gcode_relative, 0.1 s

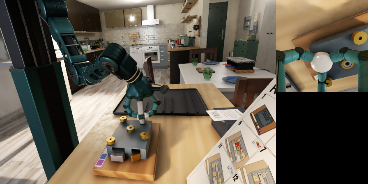R 538 -178 877, 5 0 -100, -68 -74 -4, 33, tips 0 -26 134, 21 12 134, -21 12 133. Base. Camera 698 -647 1154, -32 89 -33, 95 32 -7

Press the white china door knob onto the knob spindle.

G91 G1 X0.0 Y0.0 Z3.6 A0.0 B0.0 C0.0 S18.3
